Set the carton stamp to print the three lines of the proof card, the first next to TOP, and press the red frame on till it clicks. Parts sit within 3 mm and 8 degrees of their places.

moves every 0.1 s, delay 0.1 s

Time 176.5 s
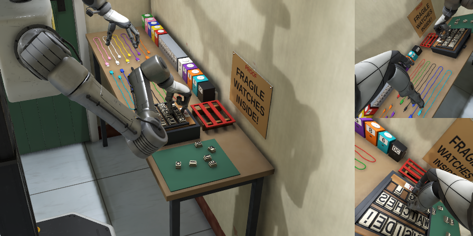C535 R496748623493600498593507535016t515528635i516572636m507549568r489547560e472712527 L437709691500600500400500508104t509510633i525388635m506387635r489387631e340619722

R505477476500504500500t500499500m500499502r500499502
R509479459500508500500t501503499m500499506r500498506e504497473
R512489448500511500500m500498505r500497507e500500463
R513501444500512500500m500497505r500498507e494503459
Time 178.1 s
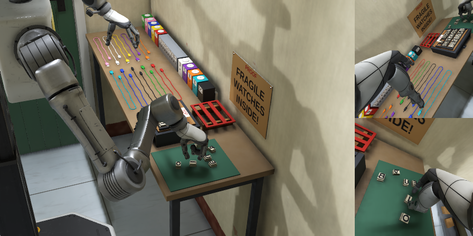C535 R511757562493600501600507493014t515529634i516572636m507546579r489544571e458712480 L437709691500600500400500508104t509510633i525388635m506387635r489387631e340619722

hold
R499500499
R499504499t500498500i500501500
R498510498
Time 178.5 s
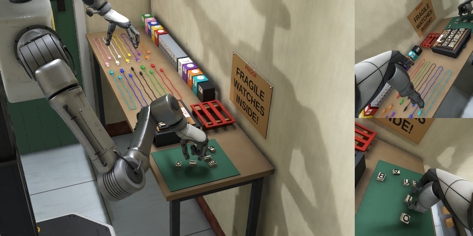C535 R511758563494600501600507493014t515529634i516572636m507547580r489544571e458712480 L437709691500600500400500508104t509510633i525388635m506387635r489387631e340619722

R499513499i500501500
R499514499
R499509499
R499503499500500500500
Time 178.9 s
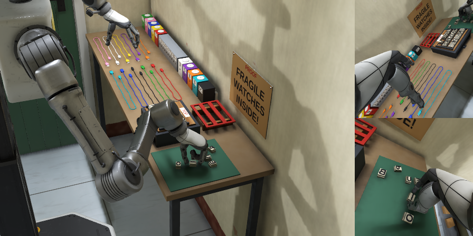C535 R511763562493600501600507493016t515527634i517574636m507547580r489544571e457714480 L437709691500600500400500508104t509510633i525388635m506387635r489387631e340619722

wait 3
Rt500502500i499498500
Rt501505500i500495500
Ri500494500
Rt501504500i501494500
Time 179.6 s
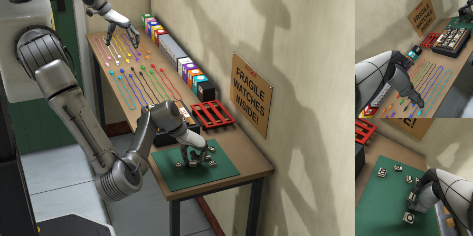C535 R511763562493600500600507493012t515530634i516571636m507547580r489544571e456714481 L437709691500600500400500508104t509510633i525388635m506387635r489387631e340619722

Rt500501500i500498499
Rt500505499i500494498m500500499r500500499
Rt501509497i501491497m500500496r500500497
Rt500509498i501492498
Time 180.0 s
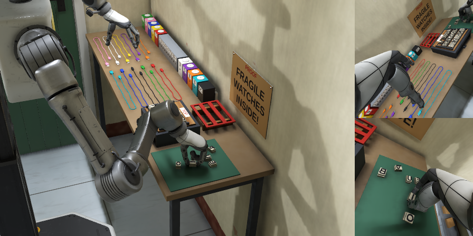C535 R511764562493600500600507493010t515531634i516569635m507547580r489544571e456714481 L437709691500600500400500508104t509510633i525388635m506387635r489387631e340619722

R500498499t500509498i501492498m500500496r500500497
R500497499t500508498m500500497r500500497
R499495499t500509498m500500497r500500497
R499488500t500509498m500500497r500500497
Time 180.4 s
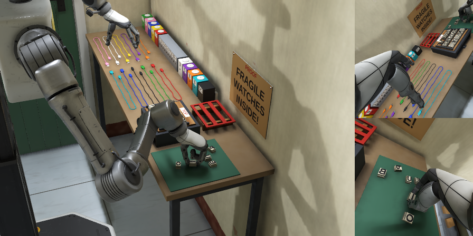C535 R511763562493600500600507493009t515532634i516568635m507547574r489544567e457714481 L437709691500600500400500508104t509510633i525388635m506387635r489387631e340619722

R498481505
R494475521500497500500t500508498m500500497r500501497e514498517
R489473539500494500500e520500530
R488474547500491500500t500508498m500500497r500501497
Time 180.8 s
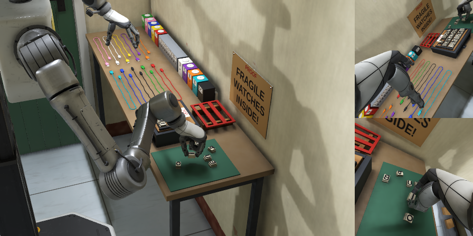C535 R509755568493600501600507496009t515532634i516568635m507547571r489544563e459713483 L437708691500600500400500508104t509510633i525388635m506387635r489387631e340619722

R488477546500490501500
R488479545500490501500t500508498m500501498r500501498
R487481545500490500500e517498538
R487483546501490500500t500508498m500501499r500502499e516496538
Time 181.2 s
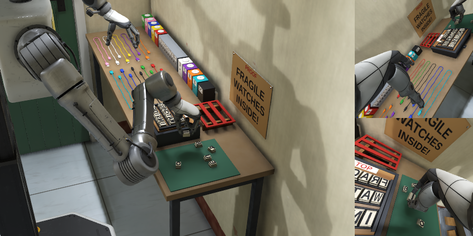C535 R504746588493600499599507509010t515532634i516568635m507548568r489545560e466714498 L437709691500600500400500508104t509510633i525388635m506387635r489387631e340619722

R488485546501490500500t500508498
R488487546500490500500t500508498
R487489547500490500500t500508498
R487492548501490500500t500508498e508493541
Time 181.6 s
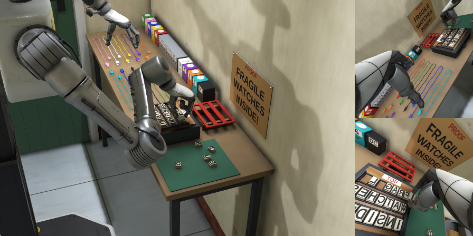C535 R500740607493600498597507523010t515532634i516568635m507548567r489547560e472713515 L437709691500600500400500508104t509510633i525388635m506387635r489387631e340619722

R487495546501492500500t500508498e506493539
R489501539501494500500t500509498
R492506529501496500500t500509498
R495507515t500508498
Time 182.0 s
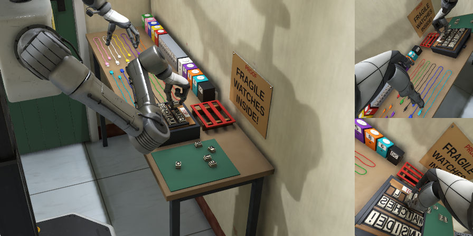C535 R495740625493600497594507533010t515532634i516568635m507548567r489547560e474710531 L437709691500600500400500508104t509510633i525388635m506387635r489387631e340619722

R498505504t500508498
Rt500508498
Rt500508498
Rt500509498
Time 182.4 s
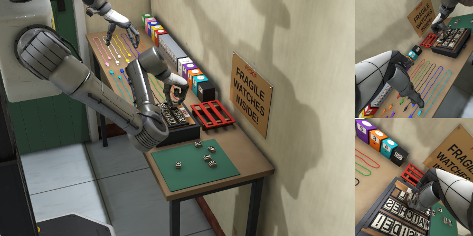C535 R494742628493600497594507534010t515532634i516568635m507548567r489547560e473711534 L437709691500600500400500508104t509510633i525388635m506387635r489387631e340619722

Rt500509498
R499500499t500508498
R499506499500500501500t500508498
R499512499t500509498
R500514499t500509498
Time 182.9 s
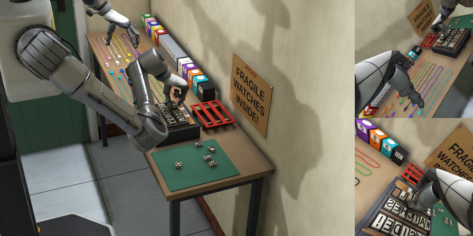C535 R494744628493600498594508534010t515532634i516568635m507548567r489547560e473711533 L437709691500600500400500508104t509510633i525388635m506387635r489387631e340619722

R500512499t500509498
R499507499500500500500t500508497
Rt500508497
Rt500509497
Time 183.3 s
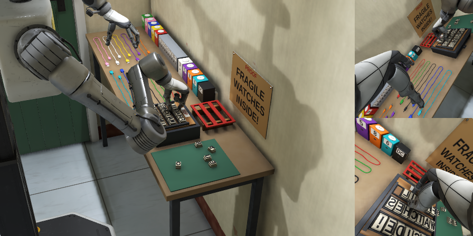C535 R494748628492600497594508534010t515532634i516568635m507548567r489547560e471713533 L437709691500600500400500508104t509510633i525388635m506387635r489387631e340619722

Rt500509498
Rt500506499i501494499
Rt500502500i500498500
R500500499t500499500i500501500
hold
Ri500501500
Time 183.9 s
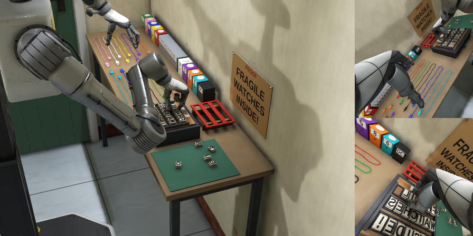C535 R494748628493600497594508534011t515531634i516569636m507548567r489547560e471713533 L437709691500600500400500508104t509510633i525388635m506387635r489387631e340619722

Rt500499500i500501500
Rt500498500i500503500
hold
Rt500498500
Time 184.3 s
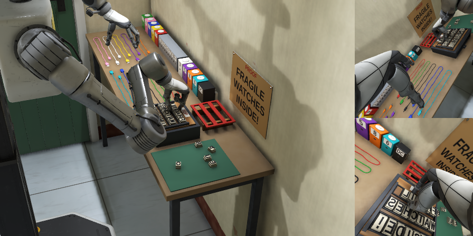C535 R494748628492600497594508534013t515530634i516570635m507548567r489547560e471713533 L437709691500600500400500508104t509510633i525388635m506387635r489387631e340619722

Rt500497500i500502500
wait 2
R500499499
hold
R500497499t500497500
R500490498i500499500
R502482494t500499500i500499500m500500501r500499501e508493499
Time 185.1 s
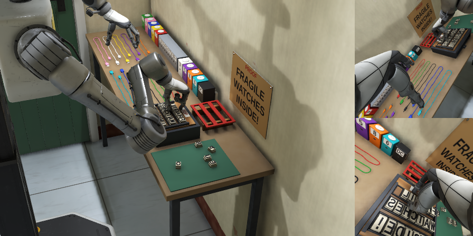C535 R495748628492600497594508534017t515527634i516573635m507548567r489547560e471712533 L437709691500600500400500508104t509510633i525388635m506387635r489387631e340619722

R510477479t500502500i499500500m500499503r500499503e512491485
R518477463500499500500i500501500m500499506r500499505e513491468
R523486452500498500500m500500506r500499506e510493456
R525497448500498500500m499500508r500499506e506494451
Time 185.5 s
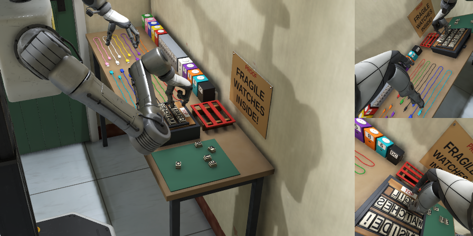C535 R498740621493600497593508535016t515528634i516573635m507547571r489546563e475710527 L437709691500600500400500508104t509510633i525388635m506387635r489387631e340619722

R525506448500498500500r500499505e502494449
R525510450500498500500m500499504r500498504e499493450
R525513451500498500500t500500501m500500502e496492452
R525515451500498500500m500500502e493491453
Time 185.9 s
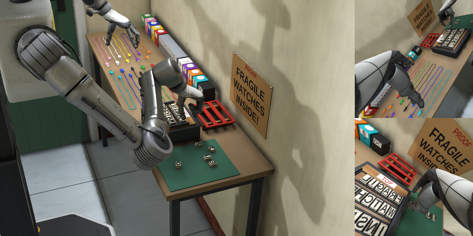C535 R508740603493600497592508537016t515528634i517574635m507547578r489545569e476707505 L437709691500600500400500508104t509510633i525388635m506387635r489387631e340619722

R525517450500498499500r500500501e491490455
R524519451500498499500e490489458
R524520451
R523520453500499500500
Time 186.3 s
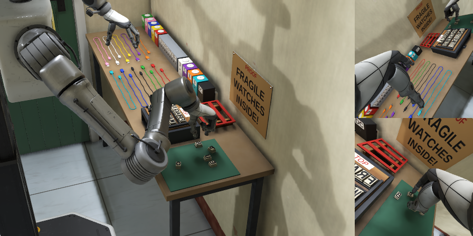C535 R518747583493600497591507540016t515528634i517574635m507547580r489543571e473703486 L437709691500600500400500508104t509510633i525388635m506387635r489387631e340619722

R519519459500499500500
R516515467
R508511481
R503505492
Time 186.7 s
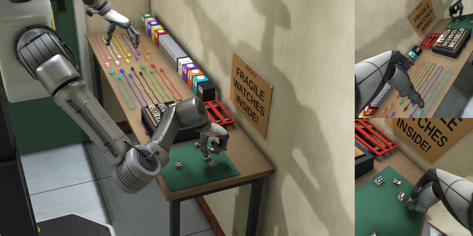C535 R528756564493600497590508542016t515528635i517574635m507547580r489543571e469699475 L437709691500600500400500508104t509510633i525388635m506387635r489387631e340619722

hold
hold
hold
R499505499
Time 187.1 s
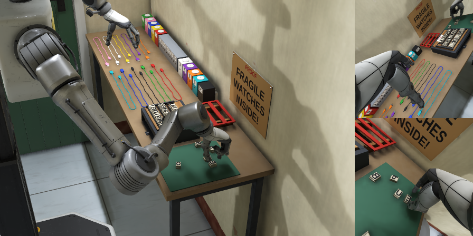C535 R529758562493600497591507542016t515528635i517574635m507547580r489543571e468699474 L437709691500600500400500508104t509510633i525388635m506387635r489387631e340619722

R498510499501501500500
R498514499
R499513499500501500500
R500509499
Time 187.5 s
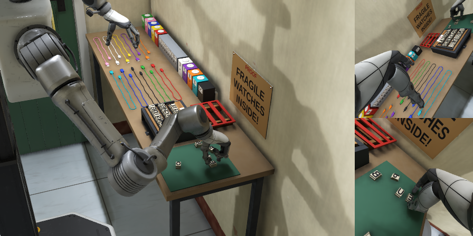C535 R529761562493600498591507541016t515528635i517574635m507547580r489543571e466701474 L437709691500600500400500508104t509510633i525388635m506387635r489387631e340619722

hold
R499500499
hold
hold
hold
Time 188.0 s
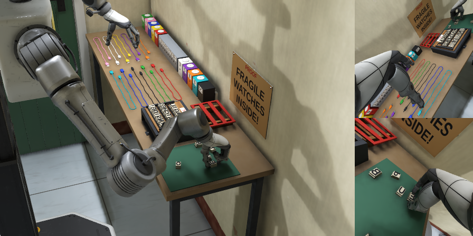C535 R529764562493600497591507541016t515528635i517574635m507547580r489543571e466702475 L437709691500600500400500508104t509510633i525388635m506387635r489387631e340619722

Rt501504500i500498500
Rt501506500i500496500
hold
Rt501505500i500496500
Rt500503499i500498499
Rt501507498i501494498m500500498r500500498
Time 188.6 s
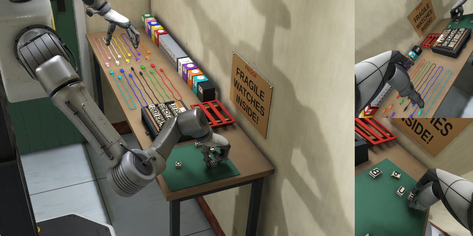C535 R529763562493600497591507541010t516533635i517572636m507547580r489543571e466702475 L437709691500600500400500508104t509510633i525388635m506387635r489387631e340619722

Rt501508497i501491498m500500496r500500497
Rt501508497i501492498r500500497
Rt500508498m500500497r500500497
R499498499t500508498m500500497r500500497
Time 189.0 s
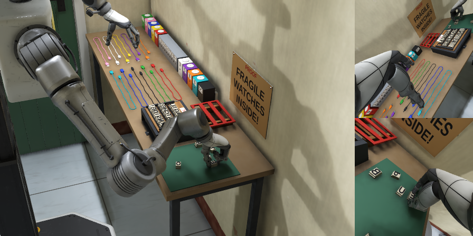C535 R529764562493600497591507541008t516534634i517571635m507547577r489543569e466702475 L437709691500600500400500508104t509510633i525388635m506387635r489387631e340619722

R499497499t500508498m500500497r500500497
R499497499t500508498m500500497r500500497
R499492500t500508498m500500497r500501497e505495499
R499483501
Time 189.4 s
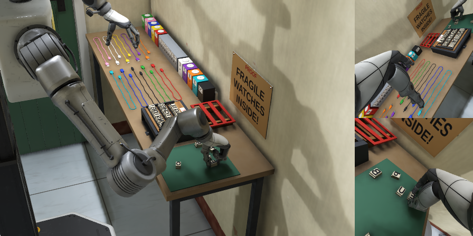C535 R528763562493600497591507541008t516534634i517570635m507547574r489543565e466702475 L437709691500600500400500508104t509510633i525388635m506387635r489387631e340619722

R495473510t500508498m500500497r500501497
R487466525
R480467538500501500500
R477473544t500508498m500501498r500502499
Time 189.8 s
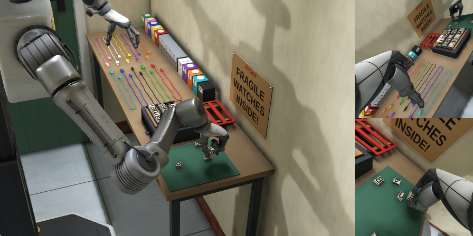C535 R526754567493600497591507540009t516534634i517570635m507547570r489545561e469700476 L437709691500600500400500508104t509510633i525388635m506387635r489387631e340619722

R476479546500501500500e514509539
R476483547500501500500e513509542
R476487548500502500500e510510546
R475490548e507511549
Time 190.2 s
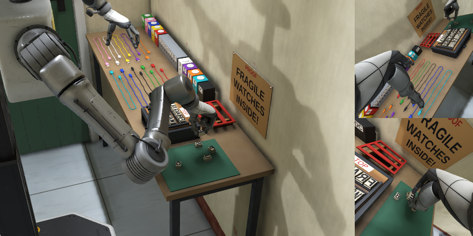C535 R517744586494600497592507539009t516534634i517570635m507548568r489547560e474704491 L437709691500600500400500508104t509510633i525388635m506387635r489387631e340619722

R474492548500501500500e505510550
R474493548500501500500e503508551
R474494549e500506552
R475496549500501500500e498505552
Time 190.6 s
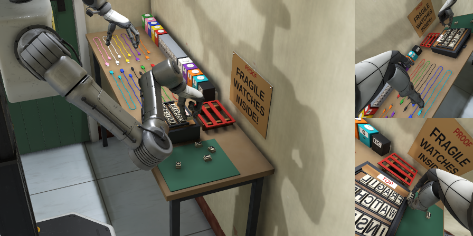C535 R508741603494600497593507537009t516534634i517570635m507548568r489547560e476708511 L437709691500600500400500508104t509510633i525388635m506387635r489387631e340619722

R475498549e496503552
R475499548501501500500e493502551
R476500544501501500500e491500546
R479503538t500508498m500501500e491499539
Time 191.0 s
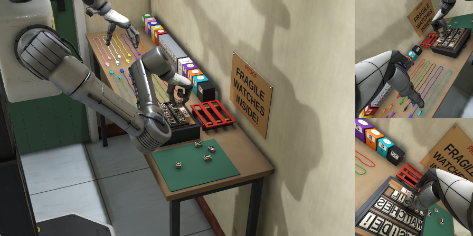C535 R498740624493600497593507536009t516534634i517570635m507548568r489547560e475710532 L437709691500600500400500508104t509510633i525388635m506387635r489387631e340619722

R486504526t500508498
R493503512t500508498
Rt500508498
R500500498t500508498
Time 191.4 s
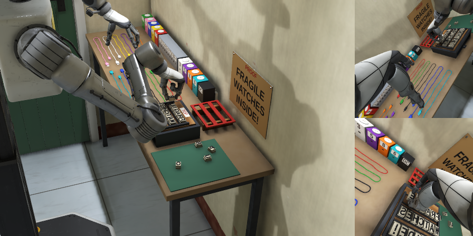C535 R490742639493600497593507535009t516534634i517570635m507549568r489547560e472710544 L437709691500600500400500508104t509510633i525388635m506387635r489387631e340619722

Rt500508498
R499500498500501500500t500508498
R499499499t500508498
Rt500508498
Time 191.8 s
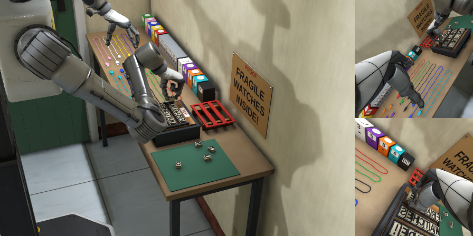C535 R490742639493600498594507535009t516534634i517570635m507549568r489547560e471710544 L437709691500600500400500508104t509510633i525388635m506387635r489387631e340619722

R499502498t500508498
R498509497t500508498
R497513497t500508498
R498512498t500508498
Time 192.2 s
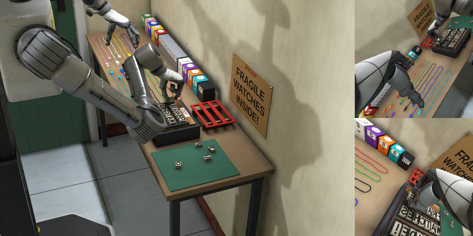C535 R490744638493600498594507534009t516534634i517570635m507549568r489547560e471710543 L437709691500600500400500508104t509510633i525388635m506387635r489387631e340619722

R499508499t500508498
Rt500508498
R499501499t500508498
Rt500508498
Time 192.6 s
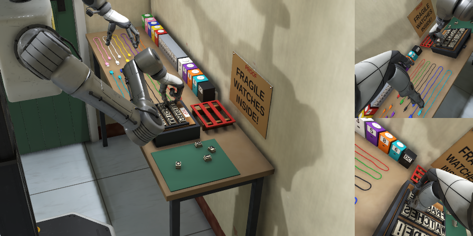C535 R490748638493600498594507534009t516534634i517570635m507549568r489547560e470712543 L437709691500600500400500508104t509510633i525388635m506387635r489387631e340619722

Rt500508498
Rt500504499i500496499
Rt500499500i500499500
R500499499i500501500
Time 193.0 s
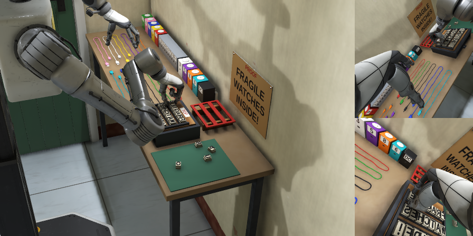C535 R490748638493600498594507534010t516533634i516571635m507549568r489547560e470712543 L437709691500600500400500508104t509510633i525388635m506387635r489387631e340619722

Rt500499500
Rt500499500i500501500
Rt500499500i500501500
Rt499498500i500502500
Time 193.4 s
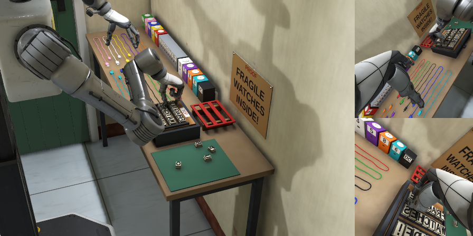C535 R490748638493600498594507534012t516532634i516572635m507549568r489547560e470712543 L437709691500600500400500508104t509510633i525388635m506387635r489387631e340619722

hold
Ri500501500
Ri500499500
Rt499498500i500498500
hold
R500499499
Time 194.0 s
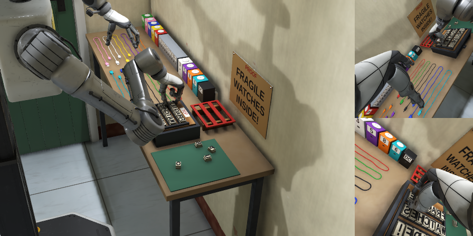C535 R490748638493600498594507534013t515531634i516572635m507549568r489547560e470712543 L437709691500600500400500508104t509510633i525388635m506387635r489387631e340619722

Rt499497500
R500494498
R500487497
R500479489m500500501
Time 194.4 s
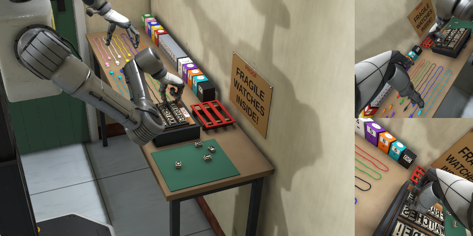C535 R490746638493600497594507534015t515529634i516572635m507549568r489547560e470711543 L437709691500600500400500508104t509510633i525388635m506387635r489387631e340619722

R501472476501500498500t500498500i500501500m500499505r500498505e510496484
R502470465501500497500i500502500m500498508e512496475
R502471462501500497500m500497505r500499506e510497473
R502473463501500497500m500498505r500499506e508497473
